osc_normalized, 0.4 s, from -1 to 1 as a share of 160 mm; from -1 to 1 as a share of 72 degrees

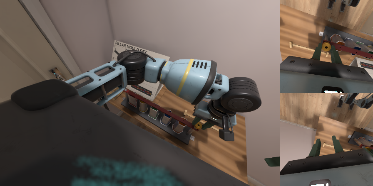R 338 -330 196, 0 0 -100, -41 91 0, 38. L 379 -118 149, 0 0 -100, 2 100 0, 29. Base. Head 28 51. Camera 123 36 552, 56 30 -77, 47 -88 0

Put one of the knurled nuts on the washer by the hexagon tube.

[0.000, 0.000, 0.000, 0.000, 0.000, 0.000, 0.31, 0.000, 0.000, -0.039, 0.000, 0.000, 0.000, 0.65, 0.000, 0.000, 0.000, 0.000, 0.000]
